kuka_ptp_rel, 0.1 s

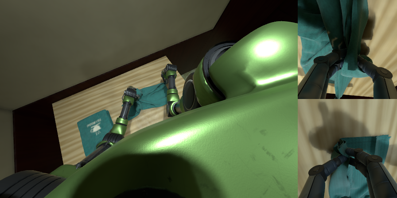R joints 33 4 85 14 -66 147, 442 -447 93, -22 1 -97, -97 6 22, 0, tips 0 -8 144, 12 4 146, -12 5 146. L joints -42 10 74 -21 -47 -125, 476 -129 85, -2 -26 -97, 100 -2 -2, 6, tips 0 18 144, 12 -5 147, -12 -4 146. Torso joints 795. Base. Camera 82 -27 975, 31 -19 -93, -52 -85 0

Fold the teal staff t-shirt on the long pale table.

L: PTP_REL {A1 -0.04, A2 0.06, A3 -0.06, A4 -0.04, A5 -0.01, A6 0.05}
L: GRIP(0.0)
